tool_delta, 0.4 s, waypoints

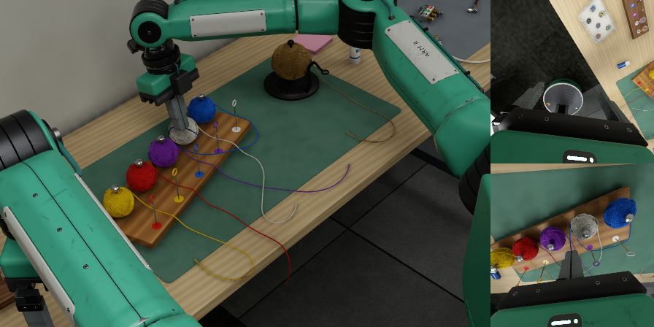R -169 858 1109, 14 98 -11, 63 -1 78, 1. L -247 653 534, 0 100 0, 1 0 100, 110. Camera 1763, -4 66 75, 100 5 0

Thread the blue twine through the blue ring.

R499496501500499500502 L500500500500500500500
